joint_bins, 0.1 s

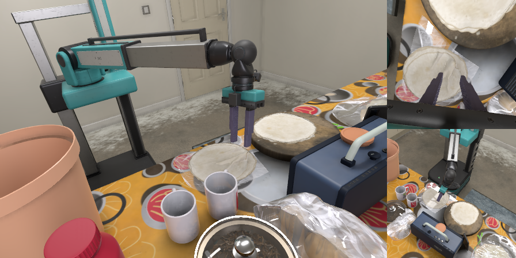R joints -29 91 330 -13 -89 -73, 831 361 829, 13 -18 -98, 97 21 9, 45. Torso joints 552. Camera 1330 -21 1246, -79 35 -50, 47 87 -12

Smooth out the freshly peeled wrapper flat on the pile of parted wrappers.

130 128 129 134 127 136 89 128
